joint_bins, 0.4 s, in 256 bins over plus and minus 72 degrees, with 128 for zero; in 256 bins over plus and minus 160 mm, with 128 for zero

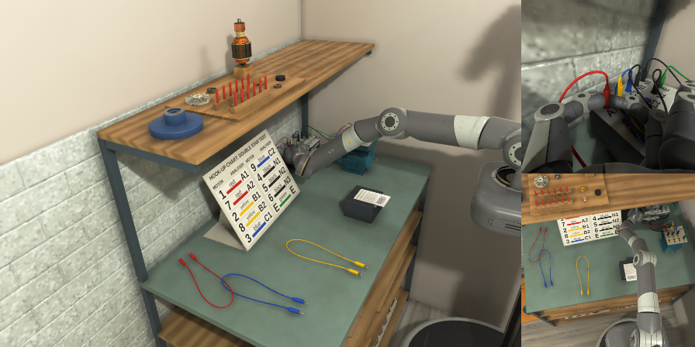R joints 16 89 24 47 58 -69 63, 945 -269 101, 68 -72 -13, -73 -68 -2, 4, tips 0 -16 159, 30 121 160, 0 11 161, -30 126 155. Torso joints 848. Base. Camera 160 1200 910, 47 -73 -49, -86 -51 -6

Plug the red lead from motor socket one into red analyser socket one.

128 126 128 130 128 127 128 27 128 117 132 128 126 130 128 147 133 128 127 129 128 128 128 128
